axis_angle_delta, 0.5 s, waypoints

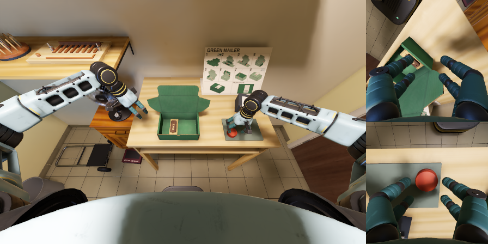R 446 -285 941, 0 0 -100, 1 100 0, 52, tips 19 -35 131, 19 34 131, -19 34 131, -19 -33 131. L 483 212 1047, 2 -24 -97, 71 68 -16, 44, tips 19 30 131, 19 -30 131, -19 -30 131, -19 31 131. Base. Head 0 58. Camera 123 0 1524, 53 0 -85, 0 -100 0

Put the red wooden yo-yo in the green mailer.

right position: 0.3 -0.3 -5.1; gripper: 6.5; thumb: 0.0 -0.6 0.0; index: 0.0 0.7 0.0; middle: 0.0 0.6 0.0; ring: 0.0 -0.7 0.0
left position: 0.0 0.0 0.0; gripper: 4.5; thumb: 0.0 0.0 0.0; index: 0.0 0.0 0.0; middle: 0.0 0.0 0.0; ring: 0.0 0.0 0.0
base: 0.0 0.0 0.0
